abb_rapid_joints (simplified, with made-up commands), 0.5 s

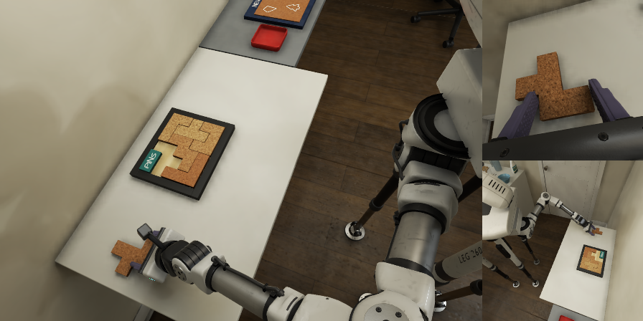R joints -66 104 113 102 -73 -16 149, 873 107 824, 72 -29 -63, -38 -93 -1, 70. Torso joints 558. Base. Camera 560 311 1589, 7 -51 -86, -100 1 -9
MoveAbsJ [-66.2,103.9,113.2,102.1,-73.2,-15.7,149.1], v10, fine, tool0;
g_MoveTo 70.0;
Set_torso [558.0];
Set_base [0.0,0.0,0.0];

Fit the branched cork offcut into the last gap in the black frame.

MoveAbsJ [-66.4,102.5,103.2,108.9,-56.7,-32.6,126.2], v150, fine, tool0;
g_MoveTo 64.1;
Set_base [-0.2,-0.1,0.0];
